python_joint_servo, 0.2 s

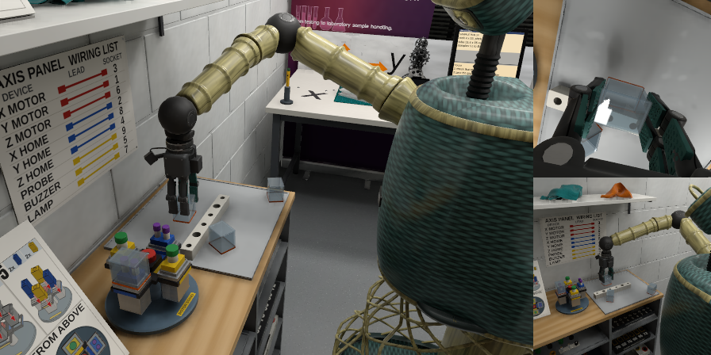R joints 113 19 69 102 -70 -73 73, 680 86 92, 0 0 -100, 6 -100 0, 54. Torso joints 492. Camera 276 907 653, 20 -86 -48, -97 -24 3
arm.servo_j([1.978, 0.330, 1.206, 1.784, -1.228, -1.282, 1.274])
arm.gripper.move(0.054)
torso.move(0.492)

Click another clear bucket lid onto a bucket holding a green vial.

arm.servo_j([1.996, 0.261, 1.239, 1.715, -1.182, -1.314, 1.292])
arm.gripper.move(0.044)
torso.move(0.491)
